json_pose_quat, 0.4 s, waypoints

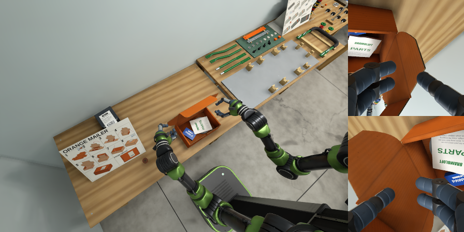R 558 -118 1035, 62 27 -73, -77 40 -50, 26, tips 0 -22 145, 12 20 146, -12 21 147. L 610 205 1048, 40 -62 -67, 92 26 31, 26, tips 0 22 145, 12 -21 146, -12 -21 147. Base. Camera 377 388 1885, 31 -27 -91, -58 -82 5
{"right": {"position": [0.558, -0.118, 1.035], "rotation": [0.356, -0.543, 0.757, -0.077], "gripper": 0.026, "thumb": [0.000, -0.022, 0.145], "index": [0.012, 0.020, 0.146], "middle": [-0.012, 0.021, 0.147]}, "left": {"position": [0.610, 0.205, 1.048], "rotation": [0.389, 0.599, 0.690, -0.114], "gripper": 0.026, "thumb": [0.000, 0.022, 0.145], "index": [0.012, -0.021, 0.146], "middle": [-0.012, -0.021, 0.147]}, "base": [0.000, 0.000, 0.000]}

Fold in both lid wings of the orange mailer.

{"right": {"position": [0.608, -0.198, 1.051], "rotation": [0.396, -0.582, 0.704, 0.096], "gripper": 0.027, "thumb": [0.000, -0.023, 0.145], "index": [0.012, 0.021, 0.146], "middle": [-0.012, 0.020, 0.147]}, "left": {"position": [0.613, 0.204, 1.049], "rotation": [0.389, 0.598, 0.692, -0.113], "index": [0.012, -0.021, 0.147]}}
